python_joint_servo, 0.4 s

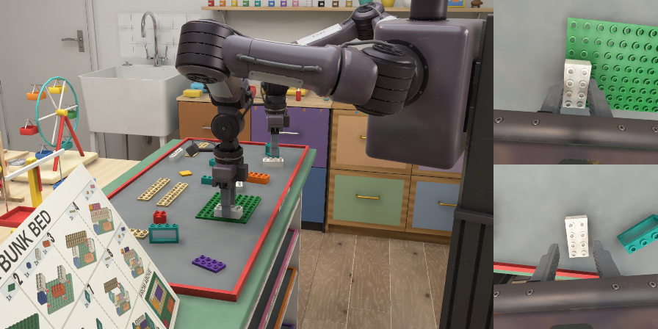R joints 108 41 -128 86 -65 15 -75, 535 -280 60, 0 0 -100, 49 -87 0, 45. L joints 103 33 -119 107 -66 3 -2, 440 136 36, 1 0 -100, 28 -96 0, 31. Torso joints 687. Base. Camera -187 1098 530, 49 -81 -32, -86 -51 0
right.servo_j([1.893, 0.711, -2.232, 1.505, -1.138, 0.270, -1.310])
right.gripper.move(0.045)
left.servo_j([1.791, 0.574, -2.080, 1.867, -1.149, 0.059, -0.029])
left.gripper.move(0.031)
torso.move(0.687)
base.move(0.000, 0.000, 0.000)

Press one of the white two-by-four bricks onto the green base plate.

right.servo_j([1.893, 0.705, -2.231, 1.496, -1.141, 0.277, -1.313])
left.servo_j([1.778, 0.578, -2.088, 1.861, -1.134, 0.053, -0.037])
left.gripper.move(0.021)
torso.move(0.685)
